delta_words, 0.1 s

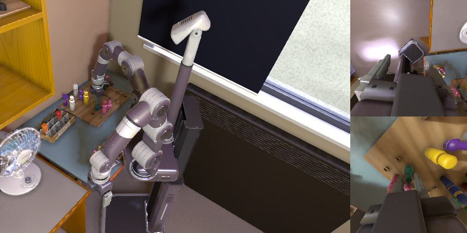R -235 1334 1412, 0 100 0, -59 0 81, 30. L -79 1071 595, -1 100 -1, -68 0 73, 94. Base. Camera 1426, 15 69 71, 98 -21 0

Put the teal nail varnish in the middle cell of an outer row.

R down 9 tipaway 0 L right 0 B500500500
